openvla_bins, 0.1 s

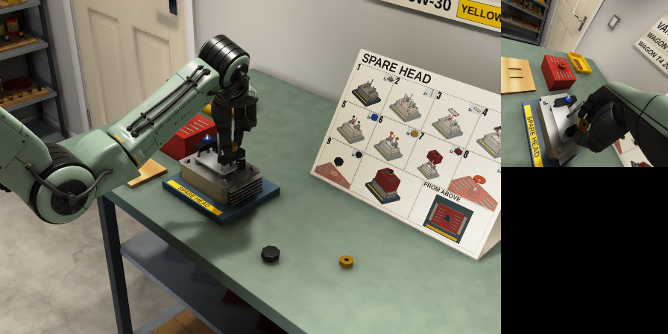R -42 -48 1294, 1 85 52, 17 -52 84, 27, tips 19 33 149, 31 80 150, 8 79 150, -13 49 79. Base. Camera 785, 0 -85 -53

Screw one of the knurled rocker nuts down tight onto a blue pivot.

128 128 128 129 121 123 42 128 127 128 128 129 128 128 128 128 128 128 128 128 128 128
